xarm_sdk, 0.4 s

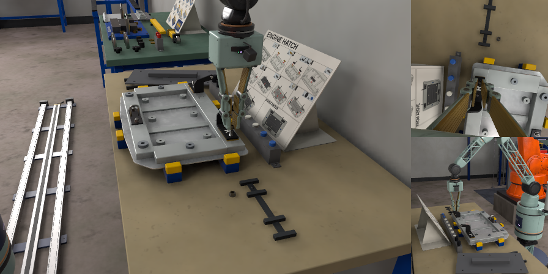R 791 5 116, -1 -1 -100, -100 0 1, 12. Camera 468 -842 558, 24 84 -48, 96 -28 0
arm.set_servo_cartesian([790.9, 4.6, 116.3, 179.2, -0.7, -89.7])
arm.set_gripper_position(57)

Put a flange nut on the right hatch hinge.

arm.set_servo_cartesian([790.8, 4.4, 110.7, 179.9, -0.1, -89.5])
arm.set_gripper_position(0)
